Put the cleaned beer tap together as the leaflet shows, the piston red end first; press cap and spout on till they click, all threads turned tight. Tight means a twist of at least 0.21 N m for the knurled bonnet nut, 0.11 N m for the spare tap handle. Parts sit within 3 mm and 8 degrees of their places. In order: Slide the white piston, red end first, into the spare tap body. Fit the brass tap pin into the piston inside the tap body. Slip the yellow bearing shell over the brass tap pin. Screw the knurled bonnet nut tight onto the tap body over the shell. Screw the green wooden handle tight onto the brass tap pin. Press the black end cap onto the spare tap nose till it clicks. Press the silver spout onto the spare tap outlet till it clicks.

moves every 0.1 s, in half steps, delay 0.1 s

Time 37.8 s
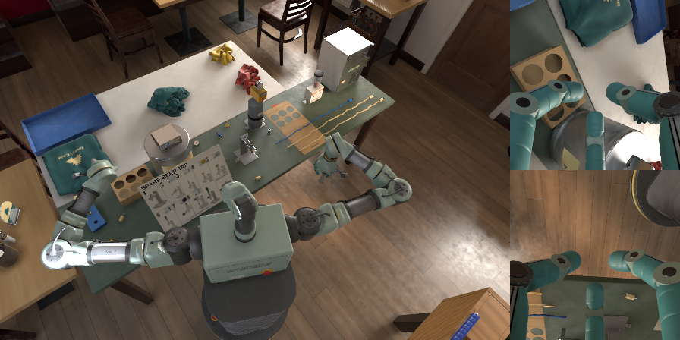C558 R583780417500600500402500483031t500476647i520512647m480512646e635734371 L343763413457571555444431546026t500521646i519489647m481489647e350735314

B494544501
B494539501
B495534500
B496528500
B497523500
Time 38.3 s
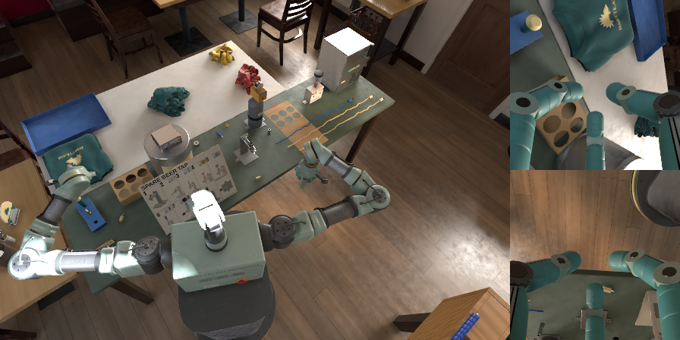C558 R564780411500600500402500482031t500476647i520512647m480512646e616734365 L324763406456571555444431546026t500521646i519489647m481489647e332735307

B498517500
B499512500
hold
hold
hold
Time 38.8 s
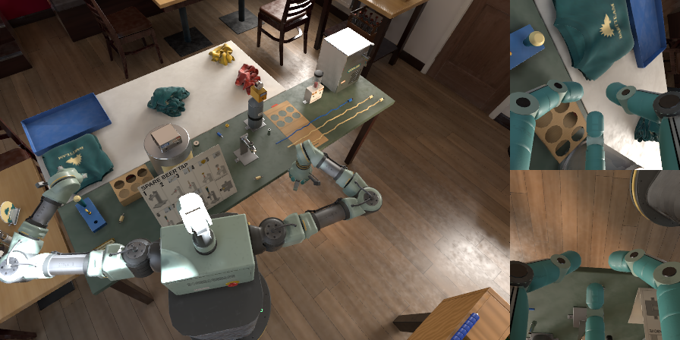C558 R559780409500600500402500482031t500476647i520512647m480512646e611734363 L319763404456571555444431546026t500521646i519489647m481489647e327735306

hold
hold
hold
hold
hold
